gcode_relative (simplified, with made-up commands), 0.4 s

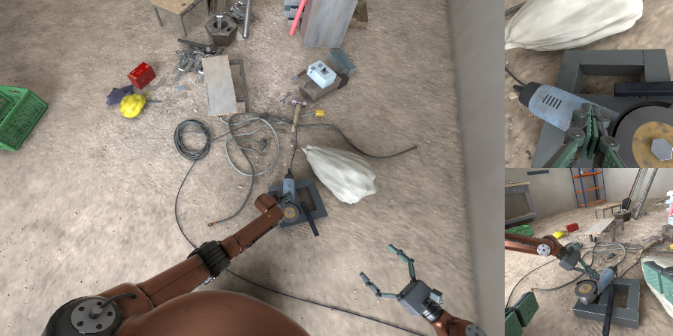R 546 -397 417, 56 79 -24, 83 -56 7, 138. L 778 -66 141, 51 -42 -75, -84 -44 -33, 0. Camera 382 18 1275, 40 13 -91, 30 -95 0

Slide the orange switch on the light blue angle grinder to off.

T1 G91 G1 X0.0 Y-0.1 Z0.0
T2 G91 G1 X6.1 Y4.3 Z-2.2 A0.0 B0.0 C0.0 S0.3
